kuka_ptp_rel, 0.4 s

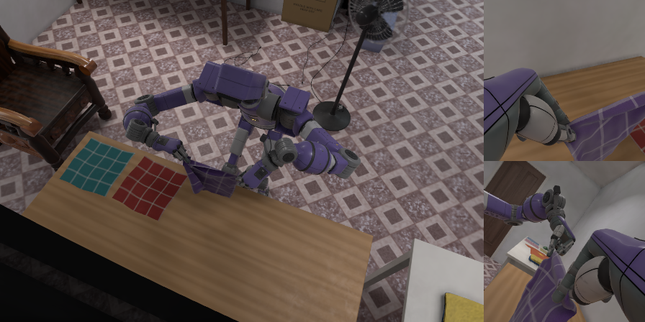R joints 101 55 -41 101 138 -66 -46, 473 -104 1107, 1 64 -77, 2 77 64, 0, tips 5 52 120, 20 34 119, 6 47 62, -10 43 56. L joints 126 63 -58 122 94 -71 69, 470 114 1107, -6 -57 -82, -99 10 0, 0, tips 15 -40 126, 17 -51 125, 7 -45 63, -10 -44 56. Torso joints 328. Base. Camera 995 343 2184, -48 -20 -86, -41 91 1

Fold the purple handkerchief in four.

L: PTP_REL {A1 0.00, A2 -0.05, A3 -0.02, A4 0.02, A5 -0.05, A6 0.00, A7 0.06}
L: GRIP(0.4)
